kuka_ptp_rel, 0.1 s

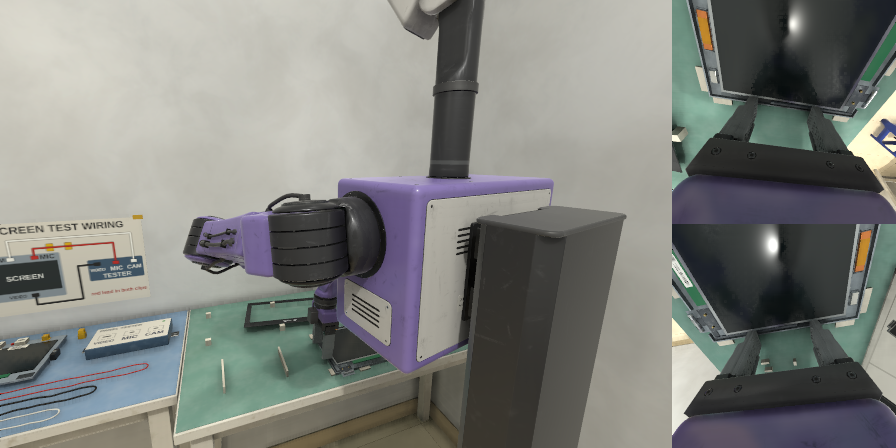R joints 68 66 75 124 34 86 -38, 344 -252 20, -2 -9 -100, 98 -19 0, 70. L joints 81 19 66 99 52 83 -39, 398 36 21, 0 9 -100, -98 18 2, 71. Torso joints 819. Base. Camera -275 425 538, 82 -53 -21, -54 -84 1

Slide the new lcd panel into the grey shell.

R: PTP_REL {A1 0.03, A2 0.58, A3 -0.08, A4 0.09, A5 0.11, A6 -0.27, A7 -0.35}
L: PTP_REL {A1 0.07, A2 0.34, A3 -0.08, A4 0.25, A5 -0.04, A6 -0.08, A7 -0.04}
L: GRIP(70.2)
